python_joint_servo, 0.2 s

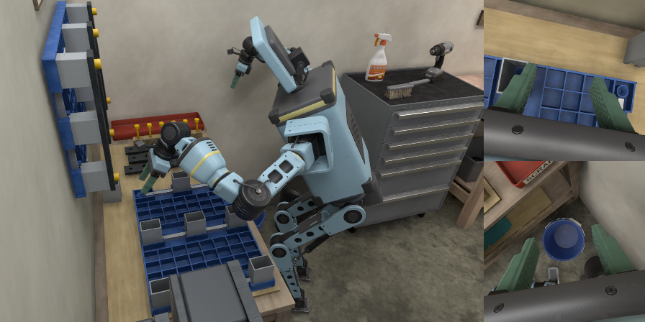R joints 138 76 -80 125 -87 93 44, 455 -350 228, 38 3 -93, 9 -100 0, 61. L joints 103 70 -48 100 -118 95 48, 567 510 208, 47 25 -85, 47 -88 0, 62. Torso joints 342. Base. Camera 104 1420 974, 13 -82 -56, -98 -19 5
right.servo_j([2.416, 1.324, -1.394, 2.174, -1.516, 1.631, 0.772])
right.gripper.move(0.061)
left.servo_j([1.806, 1.225, -0.835, 1.746, -2.058, 1.661, 0.836])
left.gripper.move(0.062)
torso.move(0.342)
base.move(0.000, 0.000, 0.000)

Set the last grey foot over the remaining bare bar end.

right.servo_j([2.415, 1.324, -1.395, 2.174, -1.516, 1.630, 0.772])
left.servo_j([1.822, 1.103, -0.863, 1.734, -2.148, 1.679, 0.890])
